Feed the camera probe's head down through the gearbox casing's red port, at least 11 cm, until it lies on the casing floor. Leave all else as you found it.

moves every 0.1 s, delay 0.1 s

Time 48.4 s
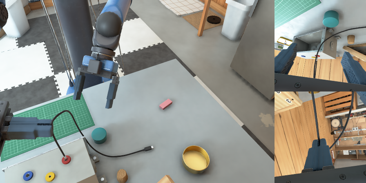C548 R460592308597522514486500599003e405569379 L469622349477569431595500469094e490583468

hold
hold
hold
hold
R500502500
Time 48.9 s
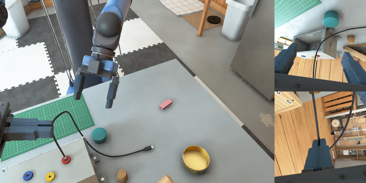C548 R460591308597522514486500599003e405569379 L469622349477569431595500469094e490583468

hold
hold
hold
hold
hold
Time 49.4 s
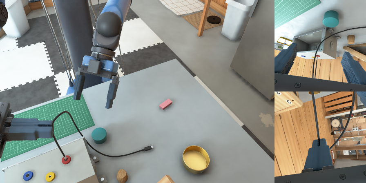C548 R460592308597522514486500599003e405569379 L469622349477569431595500469094e490583468

R500505499 L498500502499499500500
R501510498501501500500 L496499505499497500500
R502515497502502500500 L493498508500496500500
R502518497503503500500 L491497510500495500500
R502519498503503501500 L491496511500494500500
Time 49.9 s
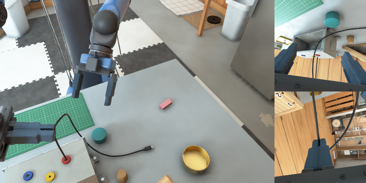C548 R461597307597521512489497599003e405568378 L466621352481569430597500474094e489584472

R503519497503503501500 L491497512500494500500
R503519497504504501500 L491497511500494500500
R502520497505504501500 L492497510500494500500
R502520497506504501500 L494498508500495500500
R503519496506504501500 L496499505500497500500
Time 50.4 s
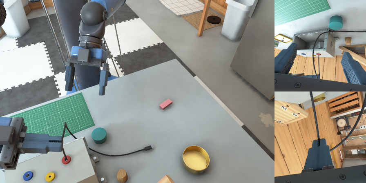C548 R462607306597522507496488599003e405566376 L462618358489569428599500485094e487585477

R502516497505502504500 L497500502
R501512497503501506500
R501511498501501507500 L500501500
R501510500500500506500
R500508503496499505500
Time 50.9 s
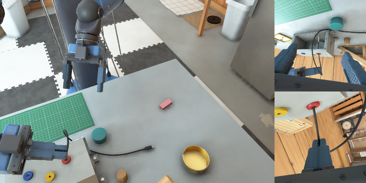C548 R463613305595530506500483598003e406566375 L461618358490569428599500486094e487585478

R499507505491497503500
R499507506489496503500
R499507506489496503500
R499508506489496503500
R499507504490496503500
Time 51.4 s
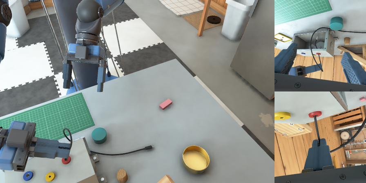C548 R463616309592538505493502600003e407571381 L461618358490569428599500486094e487585478

R499508502494497504500
R499509499498499505500
R498510498501501506500
R498510497502501506500
R498510498502501506500
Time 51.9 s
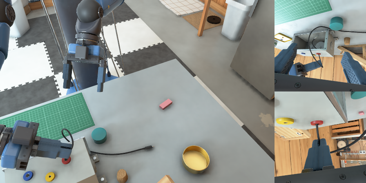C548 R462620309589546505491506599003e407571382 L461618358490569428599500486094e487585478

R497510498502502506500
R497510498503502506500
R497510498503502506500
R498507498501501505500
hold
